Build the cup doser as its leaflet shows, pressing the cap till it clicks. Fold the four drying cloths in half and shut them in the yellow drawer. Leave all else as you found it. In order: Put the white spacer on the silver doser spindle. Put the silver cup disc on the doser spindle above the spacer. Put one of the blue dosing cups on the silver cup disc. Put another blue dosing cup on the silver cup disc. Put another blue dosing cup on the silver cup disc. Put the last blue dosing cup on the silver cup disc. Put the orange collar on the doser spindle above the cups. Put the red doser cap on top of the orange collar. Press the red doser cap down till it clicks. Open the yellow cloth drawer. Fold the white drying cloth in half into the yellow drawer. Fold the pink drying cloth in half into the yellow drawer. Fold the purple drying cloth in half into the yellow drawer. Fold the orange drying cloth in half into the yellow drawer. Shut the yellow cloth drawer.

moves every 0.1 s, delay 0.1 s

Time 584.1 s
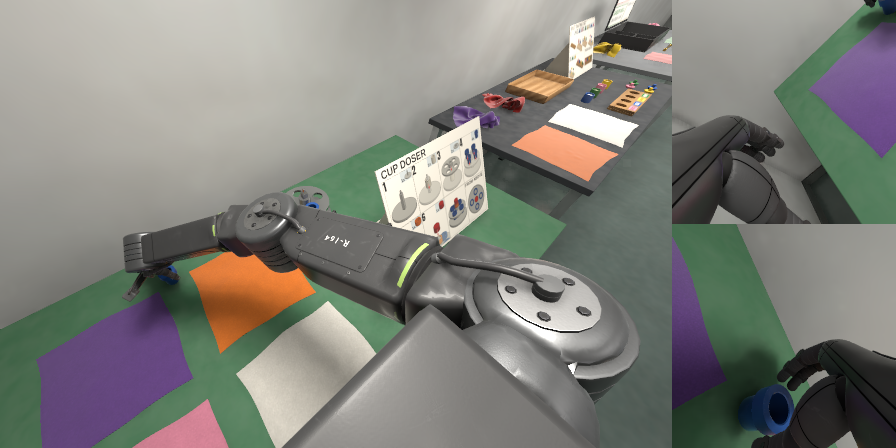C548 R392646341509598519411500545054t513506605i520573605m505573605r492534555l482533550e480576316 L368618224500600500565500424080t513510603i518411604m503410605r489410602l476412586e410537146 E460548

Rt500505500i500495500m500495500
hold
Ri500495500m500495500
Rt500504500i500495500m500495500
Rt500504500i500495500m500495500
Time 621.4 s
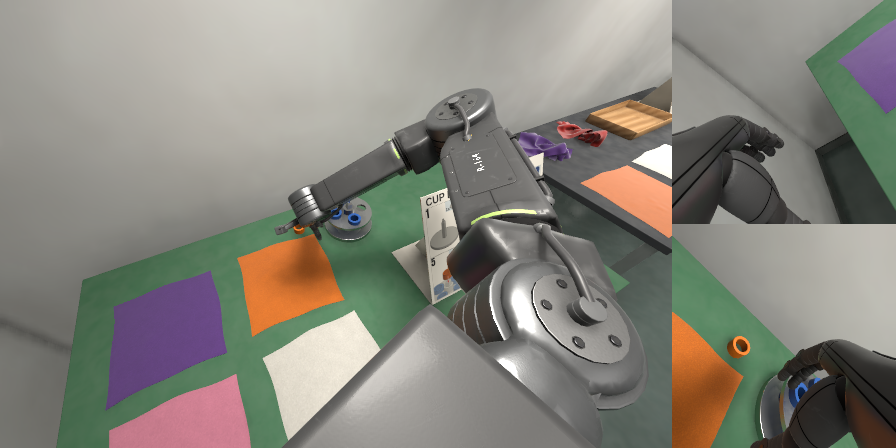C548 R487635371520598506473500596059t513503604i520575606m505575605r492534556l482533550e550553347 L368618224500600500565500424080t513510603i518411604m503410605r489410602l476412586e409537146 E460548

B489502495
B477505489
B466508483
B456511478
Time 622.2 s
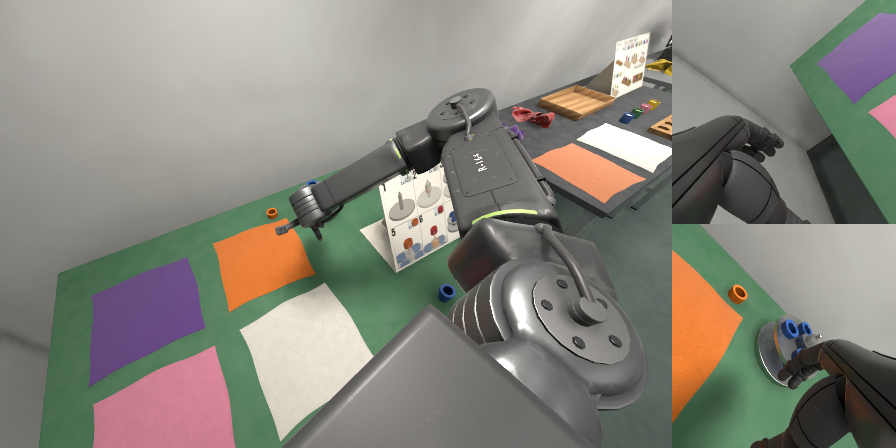C548 R487635371520598506473500596059t513503604i520575606m505575605r492534556l482533550e550552347 L368618223500600500565500424080t513510603i518411604m503410605r489410602l476412586e410536146 E460548

B439515470
R500500500 B443514472
B449513475
B457510479
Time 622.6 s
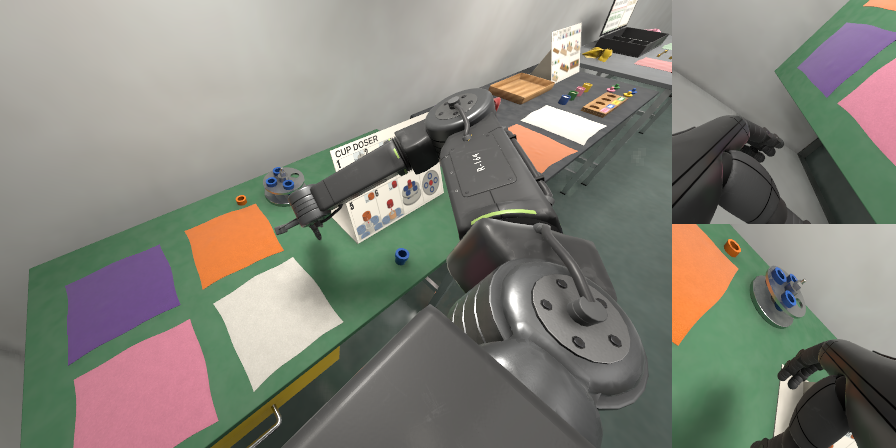C548 R486635371520598506473500596059t513503604i520575606m505575605r492534556l482533550e549553348 L367618224500600500565500424080t513510603i518411604m503410605r489410602l476412586e409537147 E460548

B467507484
B479505490
B490502496
B496494499
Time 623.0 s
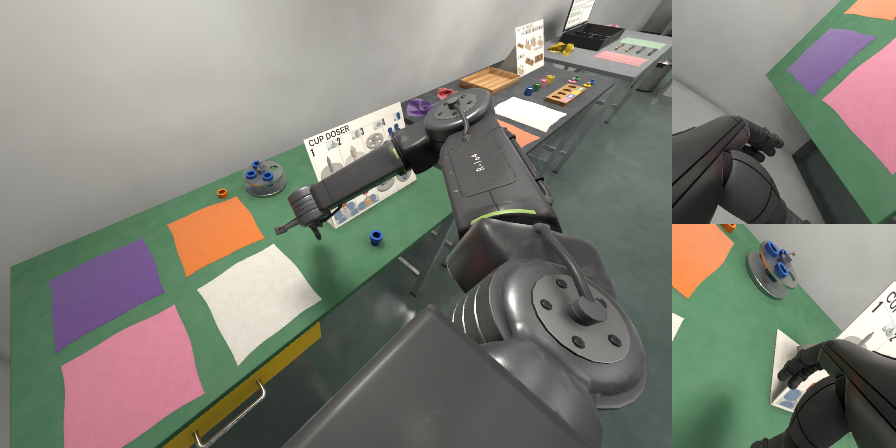C548 R486635372519598506473499596059t513503604i520575606m505575605r492534556l482533550e548553349 L367618224500600500565500424080t513510603i518411604m503410605r489410602l476412586e408537148 E460548

B494481500
B488467501
B483455501
B480448500
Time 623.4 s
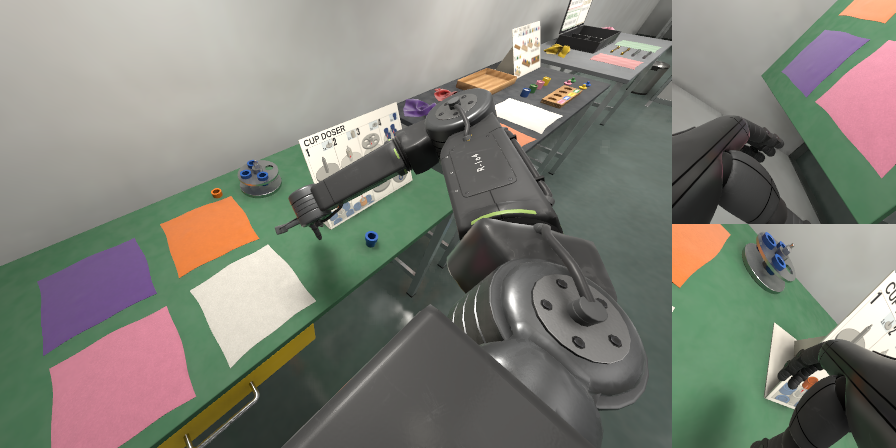C548 R488635372521598506473500596059t513503604i520575606m505575605r492534556l482533550e554552348 L369619224501600500565499424080t513510603i518411604m503410605r489410602l476412586e413537147 E460548

B479446500
B480448500
B483455500
B487466500
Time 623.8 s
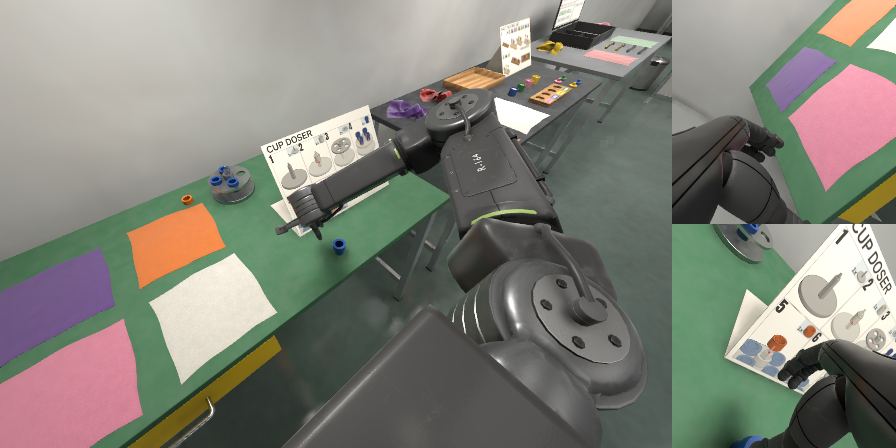C548 R486635371519598506473500596059t513503604i520575606m505575605r492534556l482533550e548553347 L367618223500600500565500424080t513510603i518411604m503410605r489410602l476412586e407537146 E460548

B492480500
hold
hold
hold
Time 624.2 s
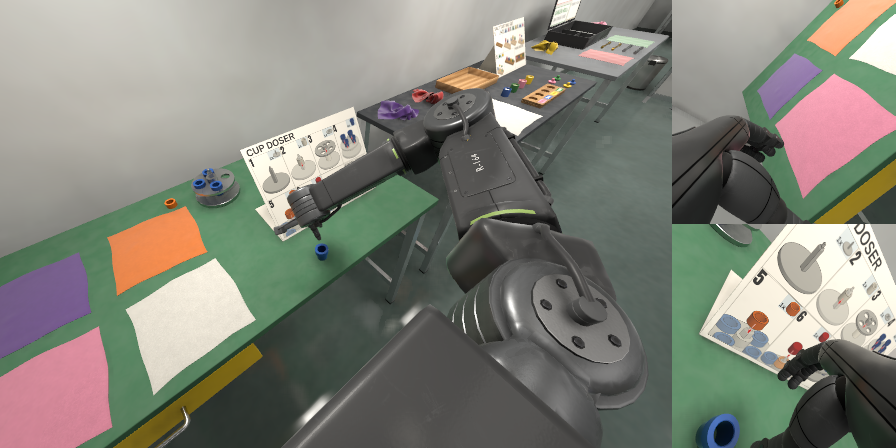C548 R485635371519598505473500596059t513503604i520575606m505575605r492534556l482533550e547553347 L367618223500600500565500424080t513510603i518411604m503410605r489410602l476412586e407537145 E460548

hold
hold
hold
hold
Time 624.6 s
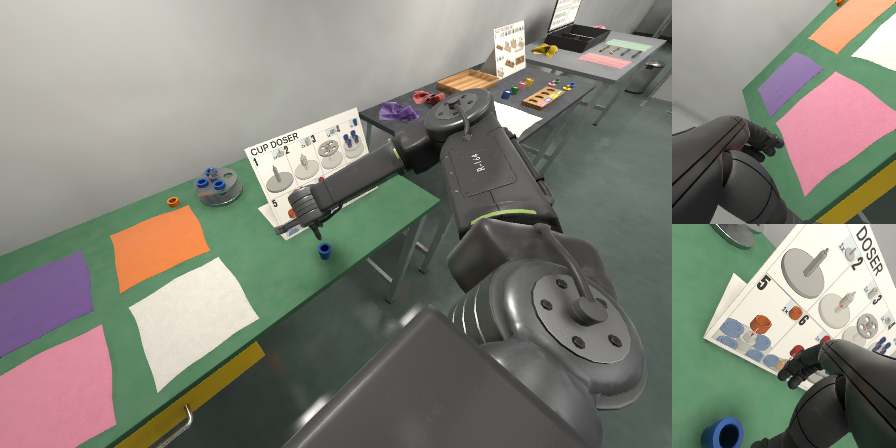C548 R487635371520598506473500596059t513503604i520575606m505575605r492534556l482533550e550553348 L368618224500600500565500424080t513510603i518411604m503410605r489410602l476412586e410537146 E460548

hold
hold
R502504499t500501500i500501500
R505510498t500507500i500498500m500497500r500500499
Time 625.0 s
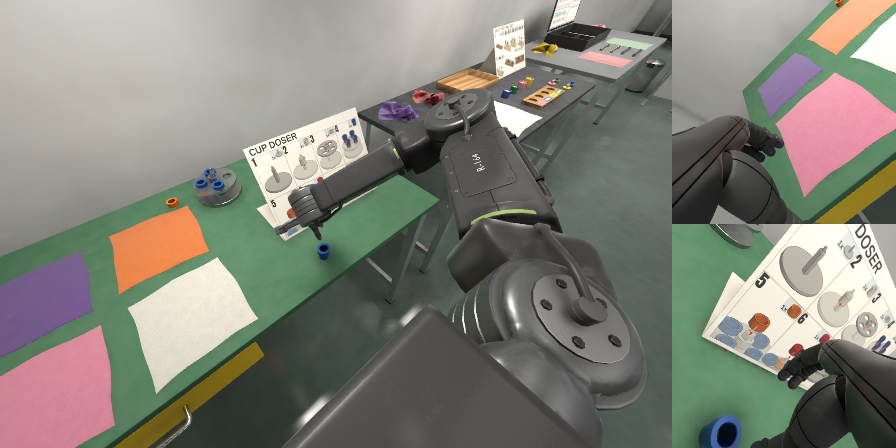C548 R487635371520598506473500596059t513503604i520575606m505575605r492534556l482533550e550553347 L368618224500600500565500424080t513510603i518411604m503410605r489410602l476412586e409537146 E460548

R508517498t500502500i500499500m500498500r500499500
R509521497t500506500i500498500m500497500r500500499
R509524497t500498500m500500501r500500501
R508524496
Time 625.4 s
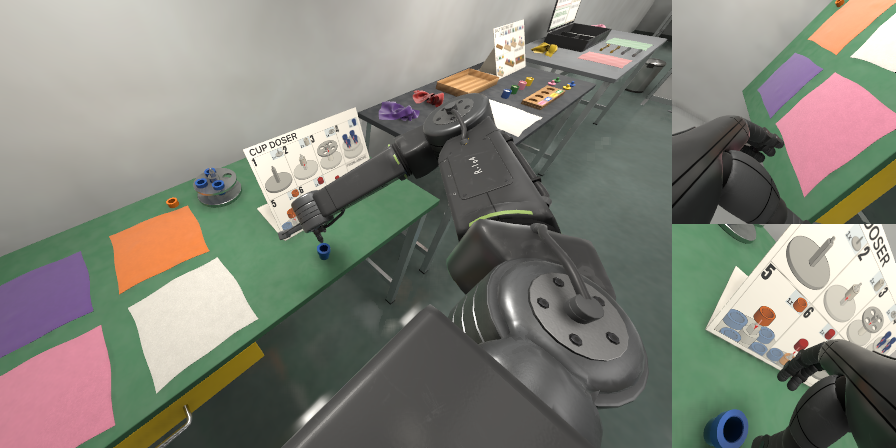C548 R488640371520598506473500596053t513508604i520574606m505573605r492533555l482533550e550555347 L368618224500600500565500424080t513510603i518411604m503410605r489410602l476412586e409537146 E460548

R508522497m500501500
R507518497t500499500
R505511498500499500500
hold
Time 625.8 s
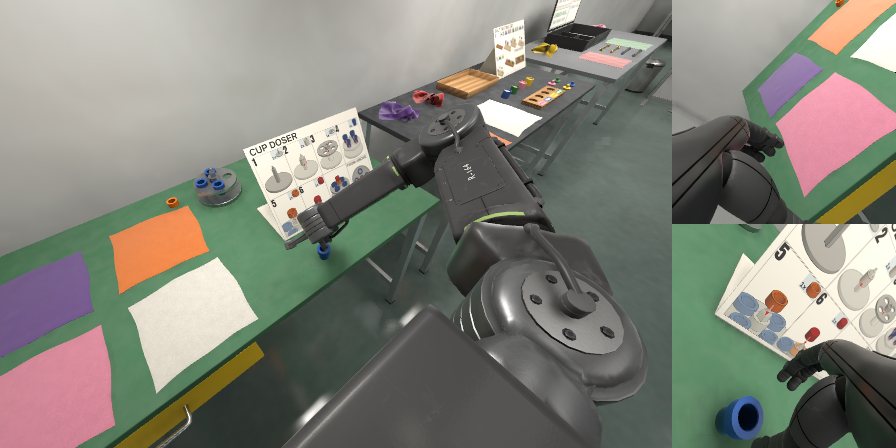C548 R491647370520598506473500596055t513506604i520573606m505573605r492534556l482533550e549559347 L368618224500600500565500424080t513510603i518411604m503410605r489410602l476412586e409537146 E460548

hold
hold
hold
R501503500
R501507500
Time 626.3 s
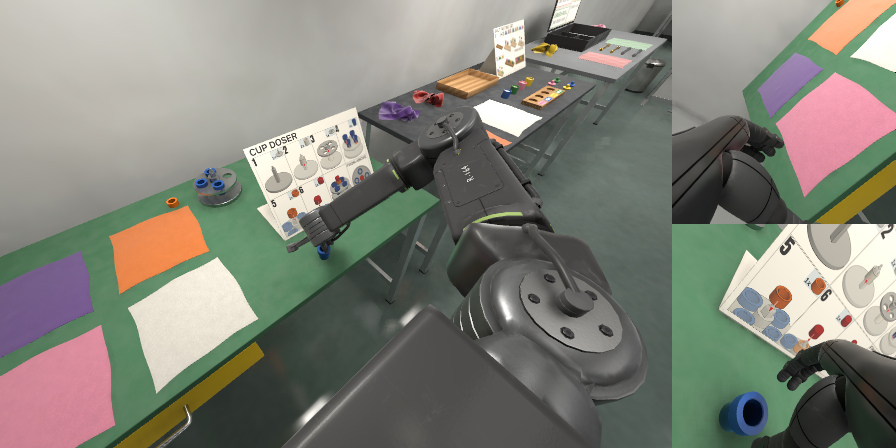C548 R491649370520598506473500596055t513506604i520573606m505573605r492534556l482533550e549559347 L368618224500600500565500424080t513510603i518411604m503410605r489410602l476412586e409537146 E460548

R501511500
R501514500
R501516500
R502516500500501500500
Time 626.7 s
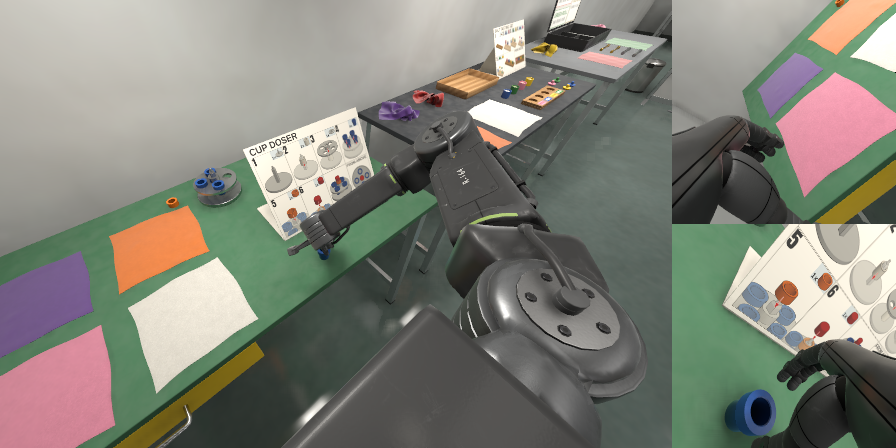C548 R491653370520598506473500596055t513506604i520573606m505573605r492534556l482533550e548561347 L368618224500600500565500424080t513510603i518411604m503410605r489410602l476412586e409537146 E460548

R502515499
R501512500
hold
R501503500
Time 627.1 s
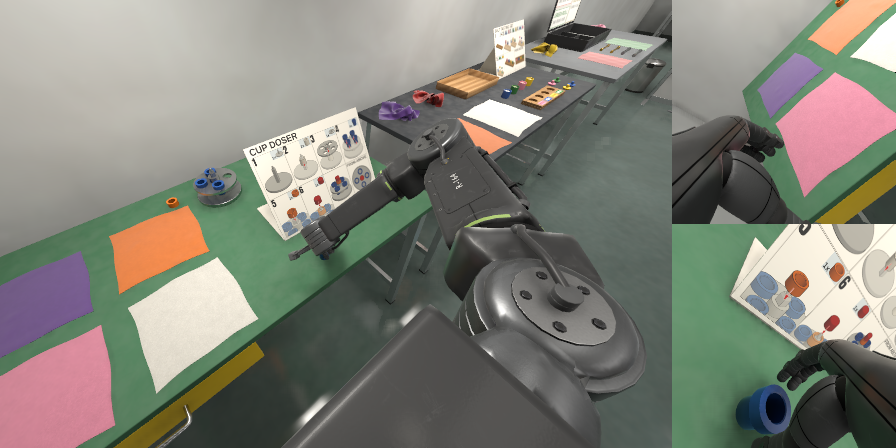C548 R491658370520598505473500596055t513506604i520573606m505573605r492534556l482533550e546564347 L368618224500600500565500424080t513510603i518411604m503410605r489410602l476412586e409537146 E460548

hold
hold
Rt500503500i500498500m500497500
Rt500505500i500496500m500495500
Rt500505500m500495500
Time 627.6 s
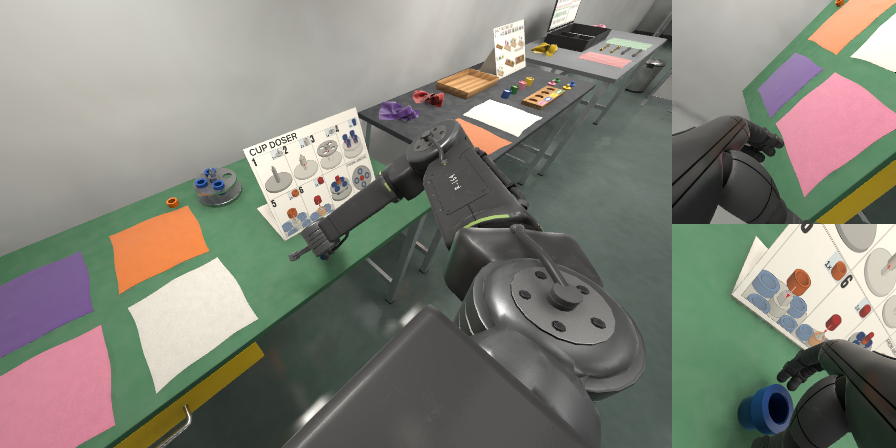C548 R491658370520598505473500596052t513507604i520572606m505572605r492534556l482533550e546564347 L368618224500600500565500424080t513510603i518411604m503410605r489410602l476412586e409537146 E460548

Rt500505500i500496500m500495500
Rt500504500i500496500m500495500
Rt500504500i500495500m500495500
Rt500504500i500495500m500495500
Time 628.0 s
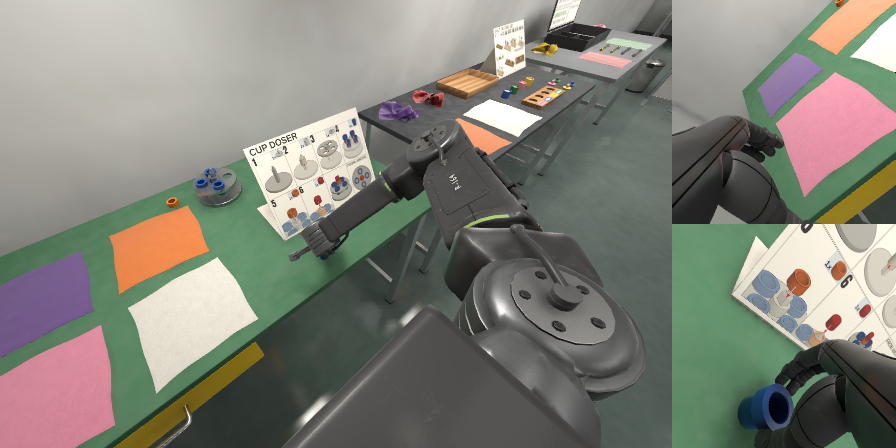C548 R491658370520598505473500596042t513512605i520567606m505566605r492534556l482533550e546564347 L368618224500600500565500424080t513510603i518411604m503410605r489410602l476412586e409537146 E460548

Rt500504500i500494500m500495500
Rt500499500i500494500m500495500
Rt500504499i500498499m500498499r500500499
Rt501515497i499495498m500496498r500500498l501501499
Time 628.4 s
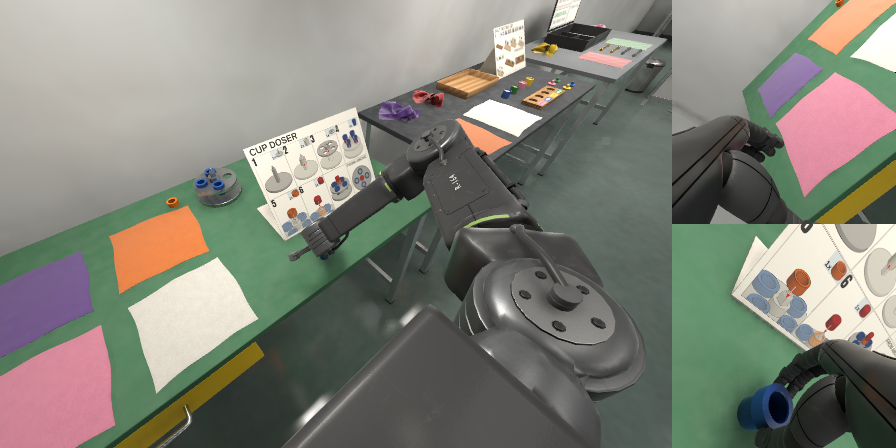C548 R491658370520598505473500596035t513513605i520561606m505560606r492534556l482533550e546564347 L368618224500600500565500424080t513510603i518411604m503410605r489410602l476412586e409537146 E460548

Rt502525494i499492498m500492497r500500497l501500498
Rt502525494i499489498m500490497l501500498
Ri499487498m500489497r500500497l500500498
Ri499486497m499488496l500500498
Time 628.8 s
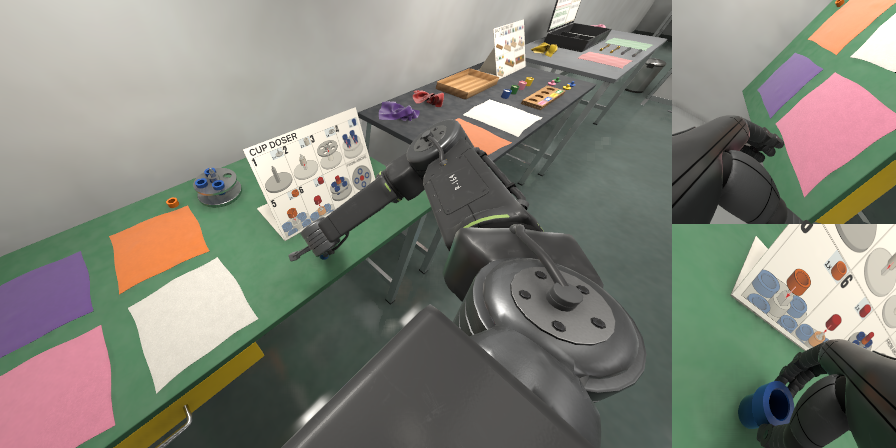C548 R491658370520598505473500596032t513517604i520562605m505561605r492534553l483533548e546564347 L368618224500600500565500424080t513510603i518411604m503410605r489410602l476412586e409537146 E460548

Rr500500498l500500498
Ri498487497r500500498l500501498
hold
Rr500500498l500501498
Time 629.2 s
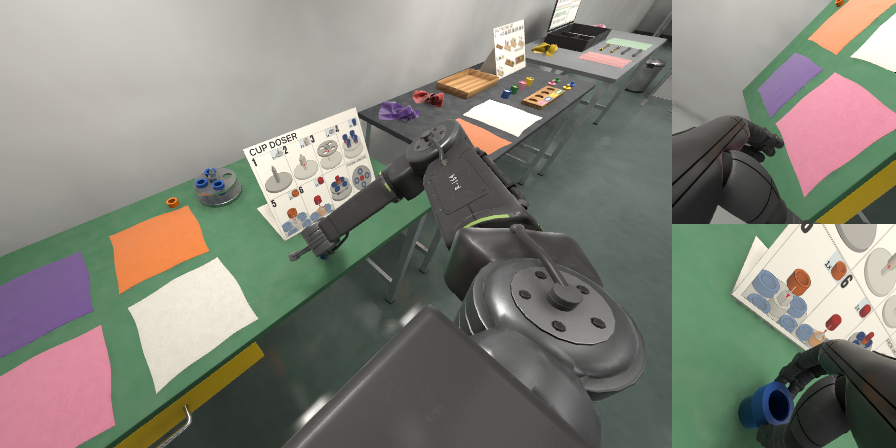C548 R491658370520598505473500596032t513517604i520562605m504560605r492533550l482534545e546564347 L368618224500600500565500424080t513510603i518411604m503410605r489410602l476412586e409537146 E460548

hold
hold
R501494500t501524493r500501499l500501499
R501487499
R501478499
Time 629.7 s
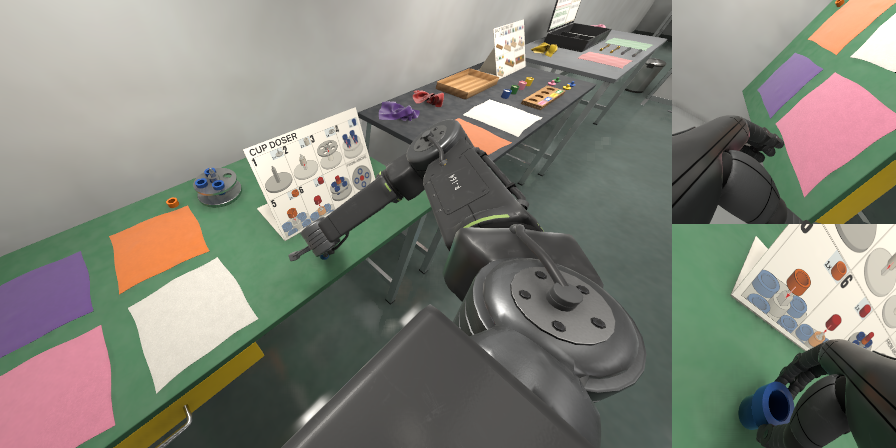C548 R491658370520598505473500596032t513517604i520562605m504560605r492534549l482535543e546564347 L368618224500600500565500424080t513510603i518411604m503410605r489410602l476412586e409537146 E460548

R501471499
R500466500r500501499e511481500
R498463500e509480500
R492463501e502480501
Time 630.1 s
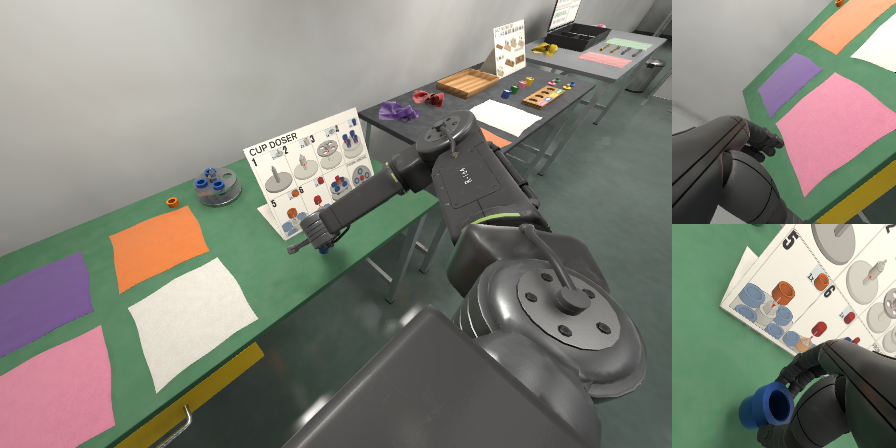C548 R491650370520598506473500596032t513517604i520562605m504560605r492535548l482535543e549560347 L368618224500600500565500424080t513510603i518411604m503410605r489410602l476412586e409537146 E460548

R485465501
R478468502
R475472502
R476478502
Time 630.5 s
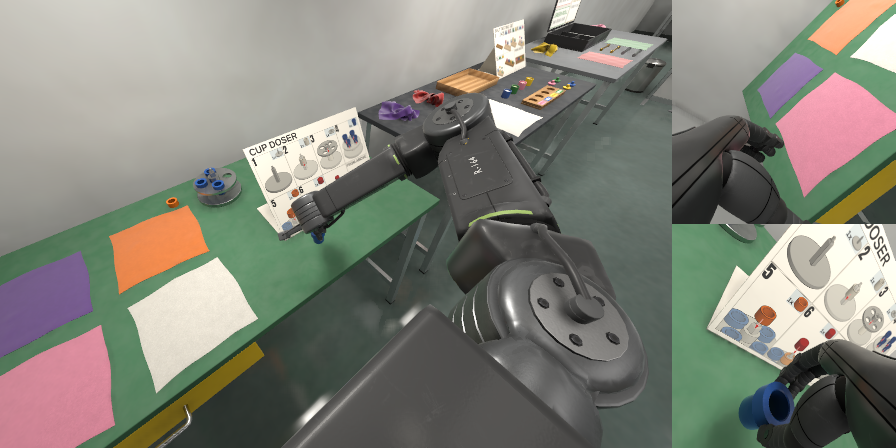C548 R487638370520598505473500596032t513517604i520562605m504560605r492535547l482535543e549554348 L368618224500600500565500424080t513510603i518411604m503410605r489410602l476412586e409537146 E460548

R480484501
R488490500
R494495500
R499498500
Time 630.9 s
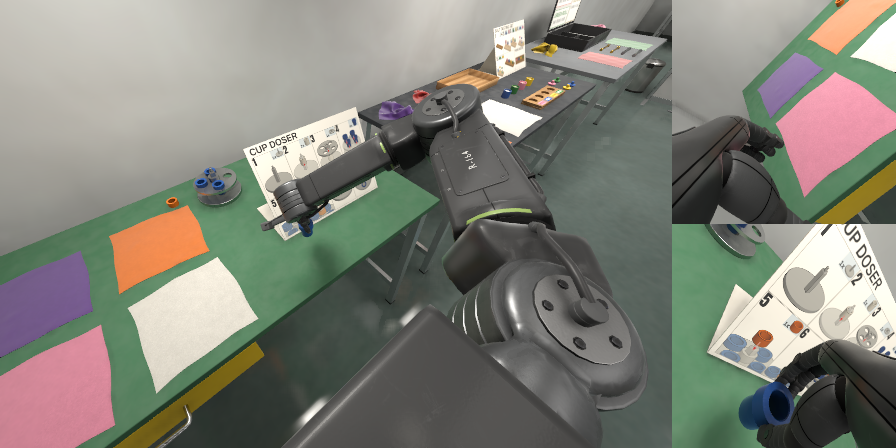C548 R480632371520598505473500596032t513517604i520562605m504560605r492535547l482535543e544551348 L368618224500600500565500424080t513510603i518411604m503410605r489410602l476412586e410537146 E460548

hold
hold
B501503500
B505513502
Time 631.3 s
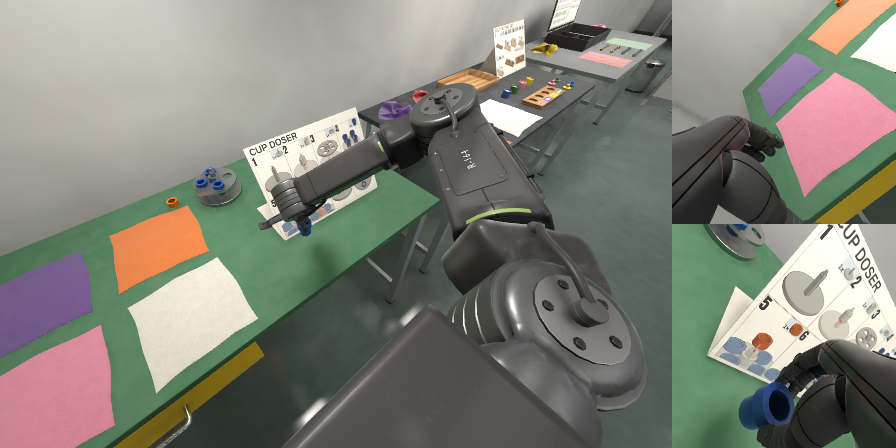C548 R479631371520598505473500596032t513517604i520562605m504560605r492535547l482535543e544551348 L368618224500600500565500424080t513510603i518411604m503410605r489410602l476412586e409537146 E460548

B510527504
B515539506
B518548507
B520552508
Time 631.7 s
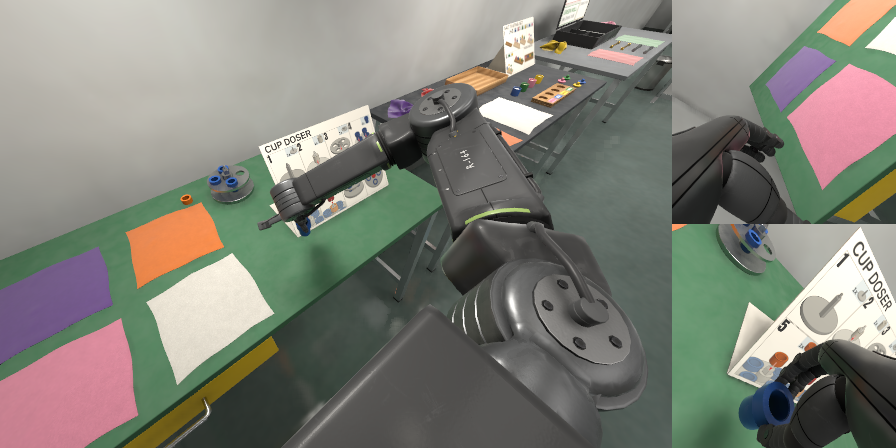C548 R478631371520598505473500596032t513517604i520562605m504560605r492535547l482535543e544551348 L367618223500600500565500424080t513510603i518411604m503410605r489410602l476412586e410537147 E460548

B519552508
B517546507
Rt500523493m501489497r499501499 B514537505
B510525504
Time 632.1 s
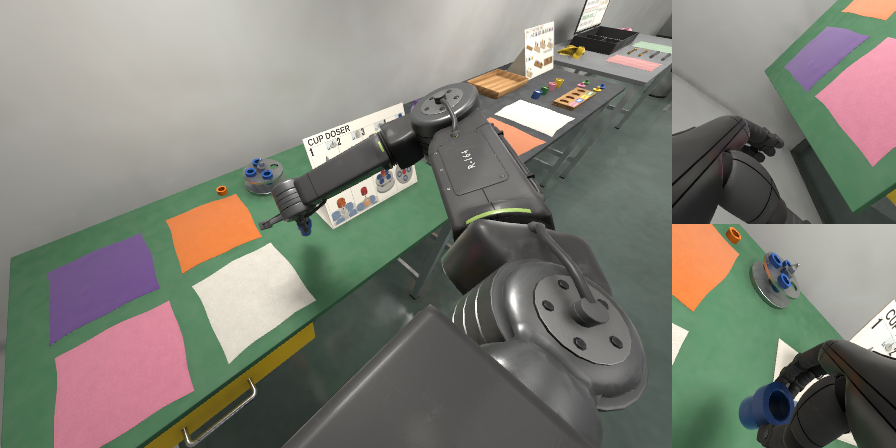C548 R480631371521598506473500596032t513517604i520562605m504560605r492535547l482535543e546551348 L369619224501600500565500424080t513510603i518411604m503410605r489410602l476412586e411537147 E460548

B505512502
B505502502
B511497504
B521496508
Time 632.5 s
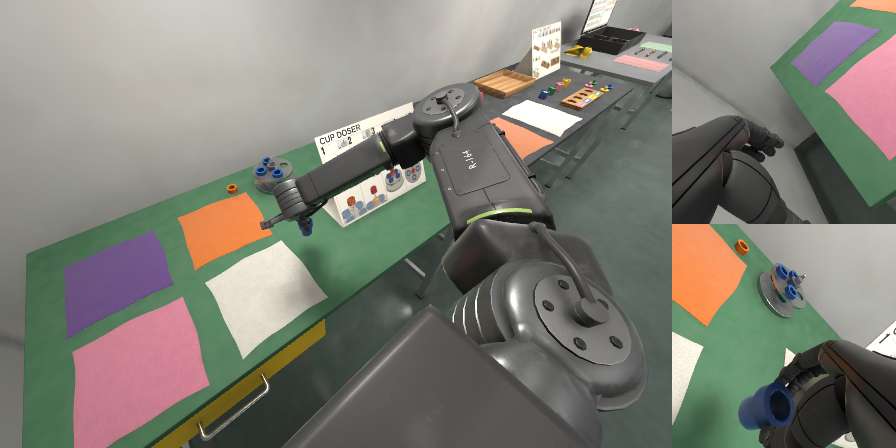C548 R480631372520598506473500596032t511517604i520562605m506561605r491536547l482535543e545551348 L368618224500600500565500424080t513510603i518411604m503410605r489410602l476412586e410537147 E460548

Rt503523494 B531495511
B539494513
B545494515
B550493518
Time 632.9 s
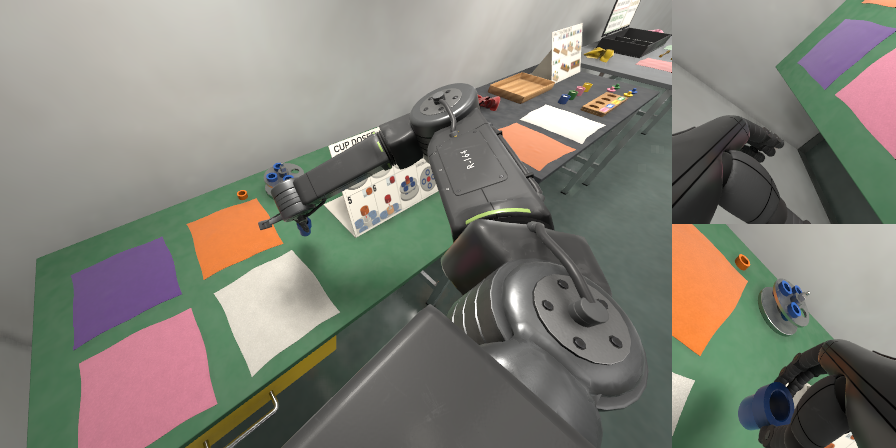C548 R479631371520598505473500596032t512517604i520562605m506561605r491536547l482535543e545551346 L368618224500600500565500424080t513510603i518411604m503410605r489410602l476412586e410537145 E460548

B554492519
B556492520
B556492520
Rt504523494 B555492519
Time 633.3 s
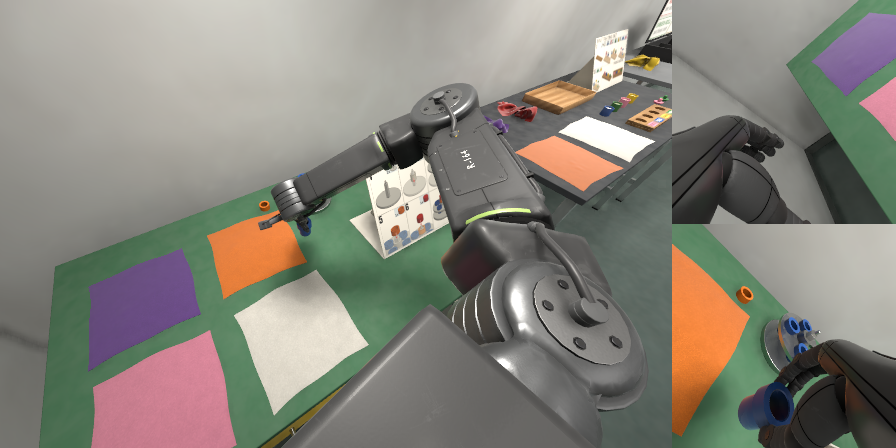C548 R479631371520598505473500596032t512517604i520562605m506561605r491536547l482535543e546551345 L368618224500600500565500424080t513510603i518411604m503410605r489410602l476412586e410537144 E460548

B552493518
B548493517
B541494515
B534495512
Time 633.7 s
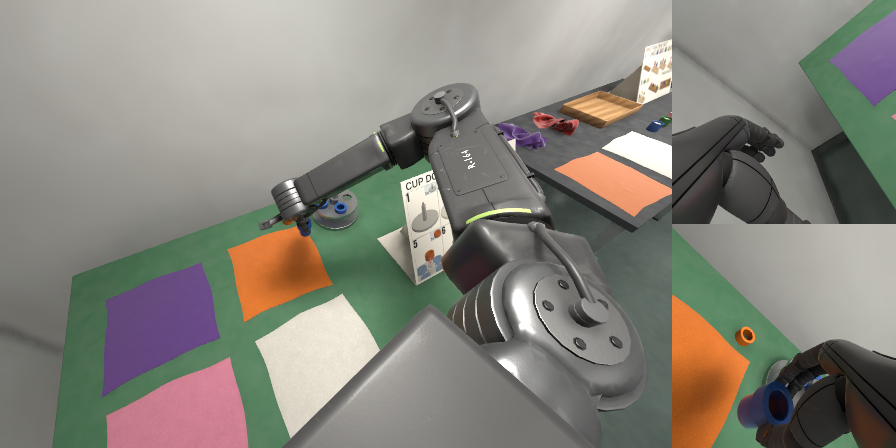C548 R480631371520598505473500596032t514516604i520562605m506560605r491536547l482535543e546551345 L368618223500600500565500424080t513510603i518411604m503410605r489410602l476412586e411537144 E460548

B526496509
B517497506
hold
hold
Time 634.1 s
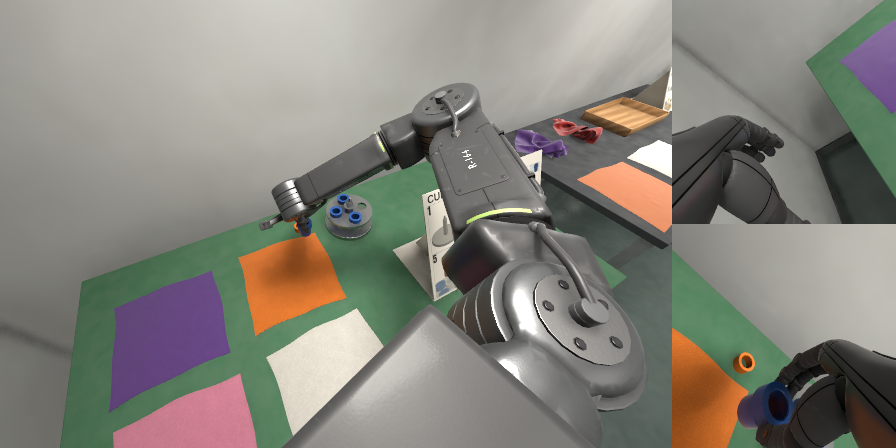C548 R480631370520598505473500596032t514516604i520562605m506560605r491536547l482535543e545551347 L368618223500600500565500424080t513510603i518411604m503410605r489410602l476412586e411536145 E460548

hold
hold
hold
hold
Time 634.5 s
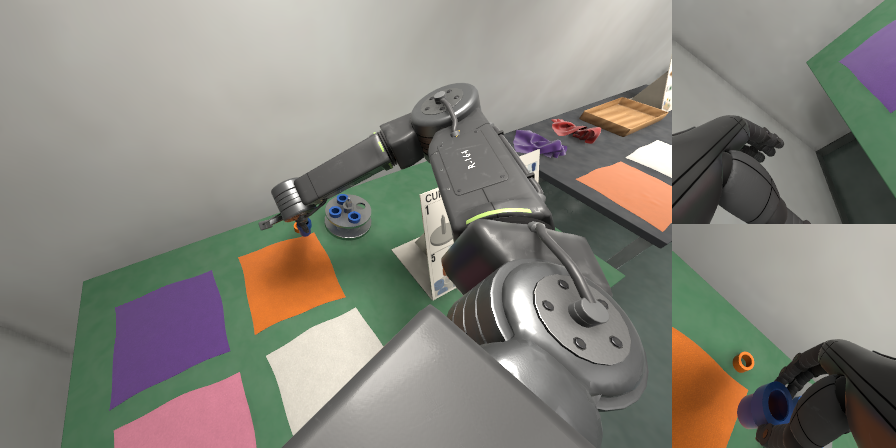C548 R479631371520598506473500596032t514516604i520562605m506560605r491536547l482535543e543551349 L368618224500600500565500424080t513510603i518411604m503410605r489410602l476412586e409537147 E460548

Rt501524493
hold
hold
R509499499500501500500
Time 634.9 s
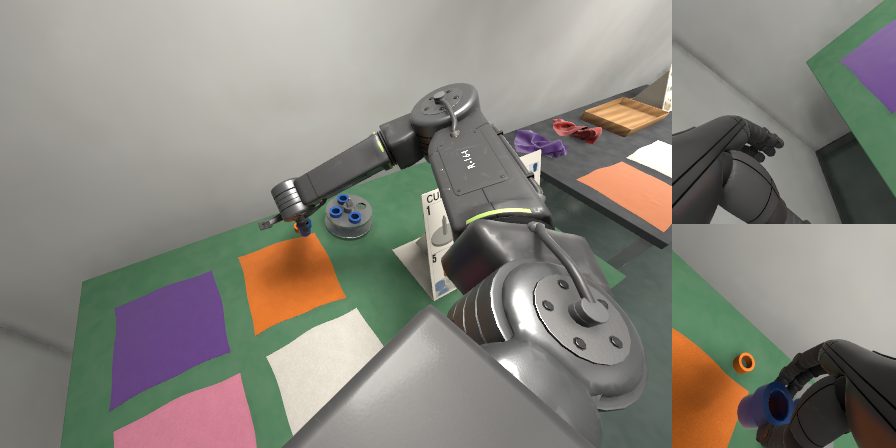C548 R479631371520598505473500596032t513516604i520562605m506560605r491536547l482535543e544551348 L368618223500600500565500424080t513510603i518411604m503410605r489410602l476412586e410537146 E460548

R517499501500502500500
R528498503500504500500
R537498504500505500500
R544497507500506500500
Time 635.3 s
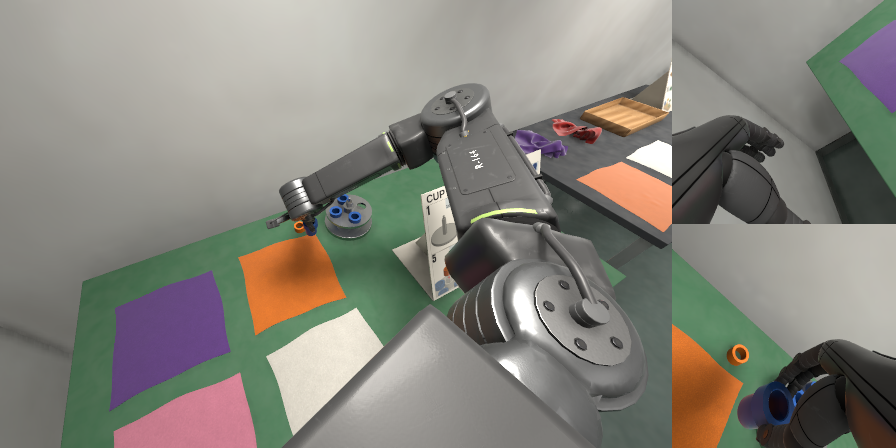C548 R485631371520598505476500597032t513516604i520562605m506560605r491536547l482535543e548551348 L368618224500600500565500424080t513510603i518411604m503410605r489410602l476412586e410537146 E460548

R546497509500507500500
R545498512500507500500
R542498515500507500500
R539499518500508500500
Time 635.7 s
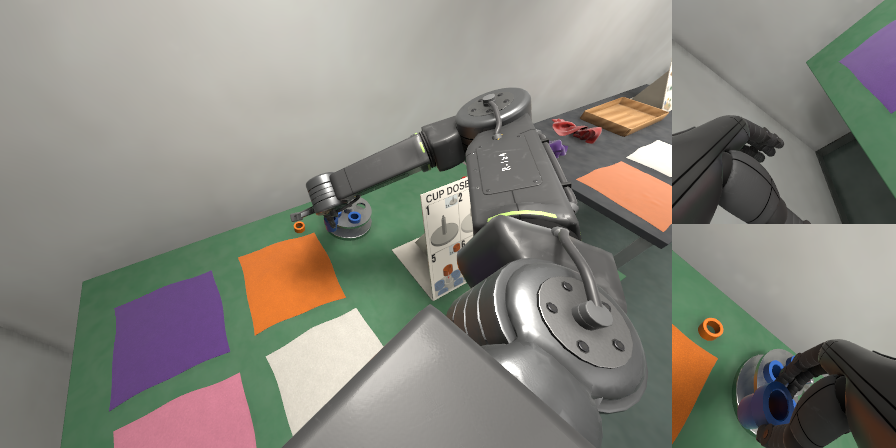C548 R499630375520598503483500599032t513516604i520562605m506560605r491536547l482535543e560551345 L368618224500600500565500424080t513510603i518411604m503410605r489410602l476412586e409537146 E460548

R536498520500508500500
R534499521500508500500
R532499522501507500500
R530499523501507500500
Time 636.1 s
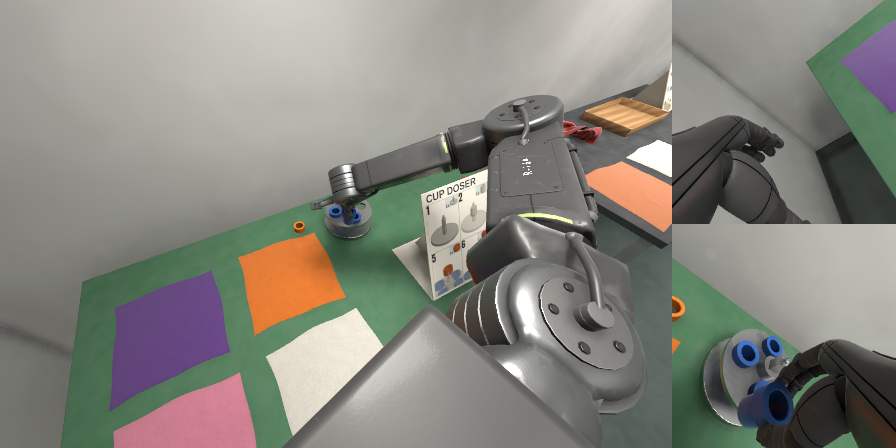C548 R511630382520598501492500600032t513516604i520562605m506560605r491536547l482535543e569552342 L368618224500600500565500424080t513510603i518411604m503410605r489410602l476412586e409537146 E460548

R528499524501507500500
R526499525501507500500
R524500527501506500500
R519502534
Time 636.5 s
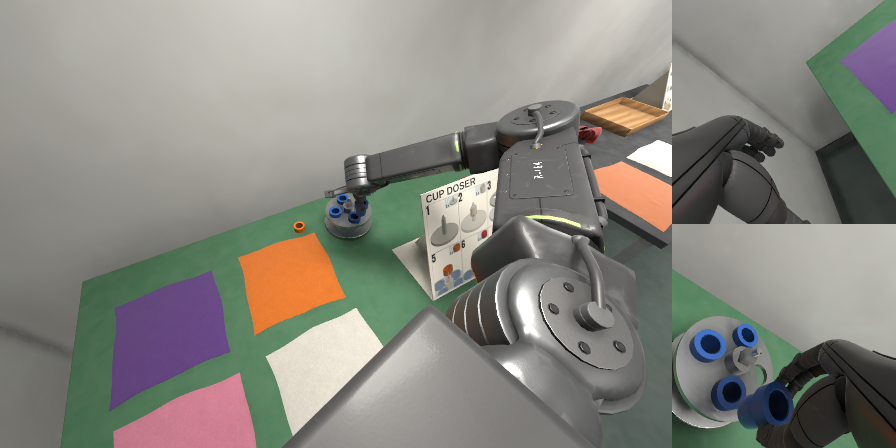C548 R520630390520598500500500600032t513516604i520562605m506560605r491536547l482535543e574553340 L368618224500600500565500424080t513510603i518411604m503410605r489410602l476412586e409537146 E460548

R514504540502502500500
R507507542503501500500
R501511537503500500500
R497516526
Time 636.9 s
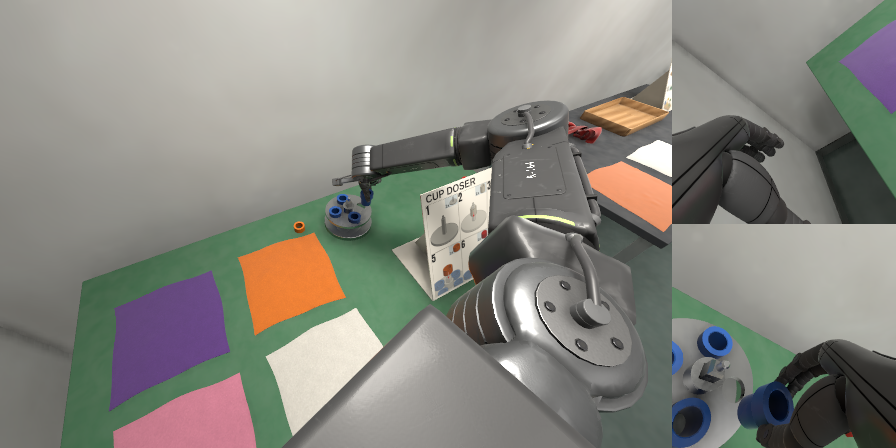C548 R524632403520598501503498600032t513516604i520562605m506560605r491536547l482535543e571553341 L368618224500600500565500424080t513510603i518411604m503410605r489410602l476412586e409537146 E460548

R495520515
R494522505
R495520500
R497514498
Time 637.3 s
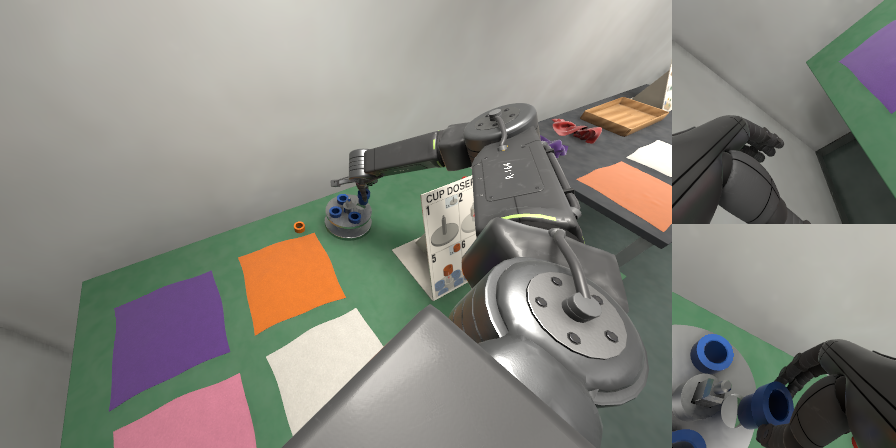C548 R522639408520598502502497600032t513516604i520562605m506560605r491536547l482535543e565556343 L368618224500600500565500424080t513510603i518411604m503410605r489410602l476412586e409537146 E460548

hold
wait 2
R500499499
hold
hold
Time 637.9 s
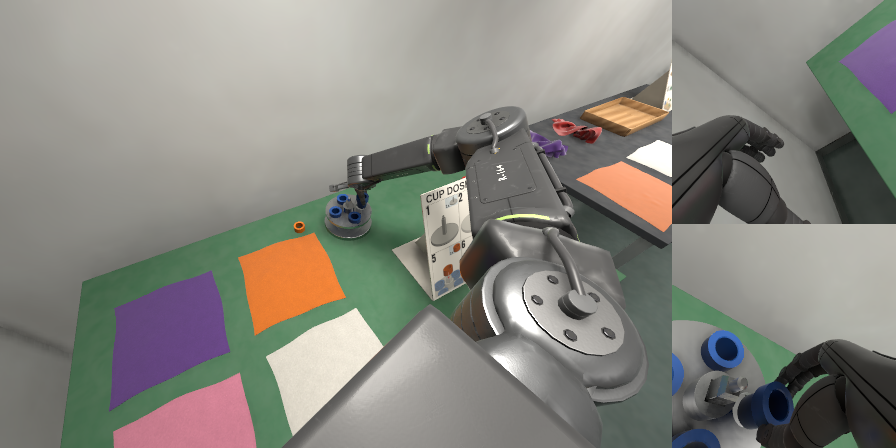C548 R521641408520598503502497600032t513516604i520562605m506560605r491536547l482535543e563557344 L368618224500600500565500424080t513510603i518411604m503410605r489410602l476412586e409537146 E460548

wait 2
R499500500
R498500500
R498501500
R499502500
R501502500
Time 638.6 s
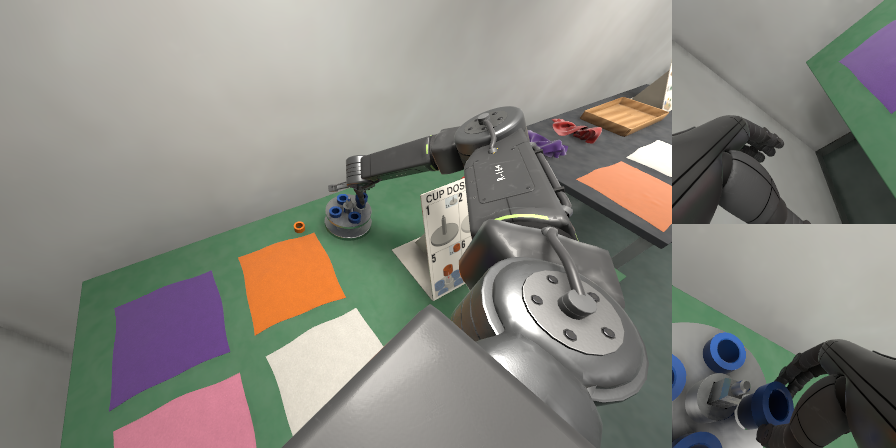C548 R521641408520598503502497600032t513516604i520562605m506560605r491536547l482535543e562558344 L368618224500600500565500424080t513510603i518411604m503410605r489410602l476412586e409537146 E460548

R501502499
R501502499t500523493m499489495
R501503499
R501503499
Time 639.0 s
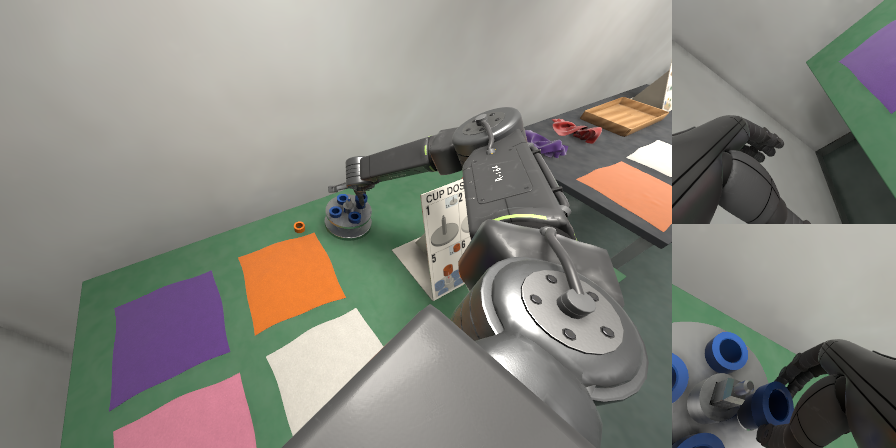C548 R521642408520598503502497600032t513516604i520562605m505560605r491536547l482535543e561558344 L368618224500600500565500424080t513510603i518411604m503410605r489410602l476412586e409537146 E460548

R501504499
R501504499
R501505499
R500505499
